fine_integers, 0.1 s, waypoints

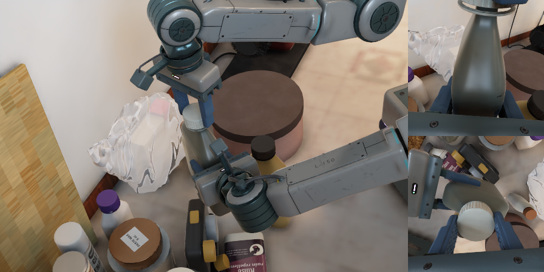R 675 -158 429, 0 -1 -100, 52 -85 1, 47. L 673 -144 313, 12 -92 -39, -99 -13 1, 47. Camera 783 556 1110, -11 -69 -72, -94 30 -15
67485,-15752,42863,30159,8468,-108,4657,67316,-14425,31331,16100,-14064,10671,4652

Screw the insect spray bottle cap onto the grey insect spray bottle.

67513,-15742,43260,30261,8086,-44,3660,67365,-14402,31339,16346,-13947,10890,3656
